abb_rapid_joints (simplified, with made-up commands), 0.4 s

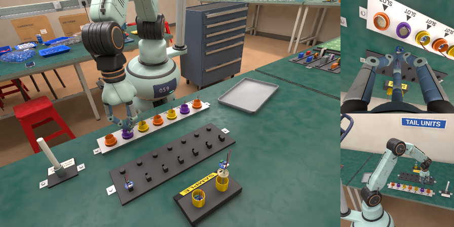R joints 40 27 99 11 44 -125, 383 -333 92, 5 -1 -100, 21 98 0, 1, tips 0 -9 147, 7 4 147, -7 4 147. Torso joints 227. Base. Camera 853 -441 439, -72 40 -57, 54 84 -9
MoveAbsJ [40.4,27.5,98.8,10.9,43.9,-125.3], v10, fine, tool0;
g_MoveTo 1.0;
Set_thumb [0.0,-9.2,146.6];
Set_index [7.4,4.1,146.9];
Set_middle [-6.9,3.9,146.7];
Set_torso [226.7];
Set_base [0.0,0.0,0.0];

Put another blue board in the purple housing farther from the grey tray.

MoveAbsJ [42.2,25.3,104.7,9.4,40.3,-122.8], v100, fine, tool0;
g_MoveTo 0.0;
Set_thumb [0.0,-8.9,145.9];
Set_index [4.6,3.2,145.6];
Set_middle [-5.7,3.3,146.0];
Set_base [0.1,0.0,0.0];
